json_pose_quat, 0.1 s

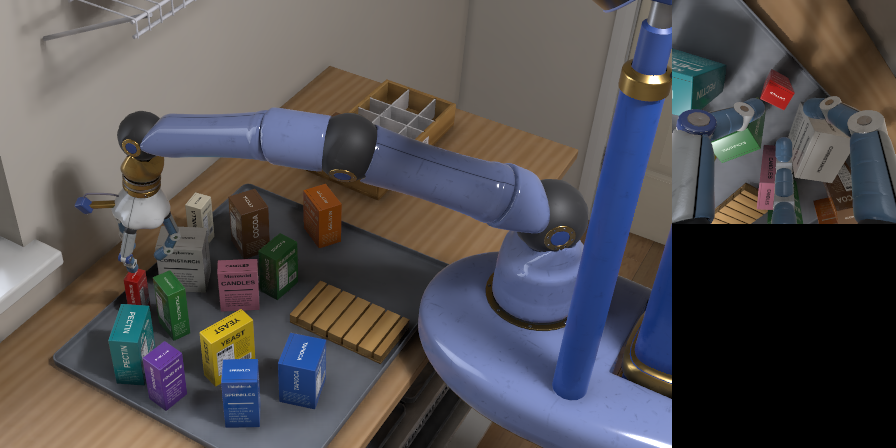R 658 271 133, 13 4 -99, 25 -97 0, 43, tips 0 -29 147, 25 15 147, -26 15 146. Base. Camera -266 1177 1273, 39 -65 -65, -85 -52 1
{"arm": {"position": [0.658, 0.271, 0.133], "rotation": [0.010, -0.990, -0.126, -0.065], "gripper": 0.043, "thumb": [0.000, -0.029, 0.147], "index": [0.025, 0.015, 0.147], "middle": [-0.026, 0.015, 0.146]}, "base": [0.000, 0.000, 0.000]}

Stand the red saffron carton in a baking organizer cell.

{"arm": {"position": [0.663, 0.289, 0.118], "rotation": [0.012, -0.988, -0.139, -0.070], "thumb": [0.000, -0.030, 0.147], "index": [0.025, 0.015, 0.146], "middle": [-0.025, 0.015, 0.146]}}
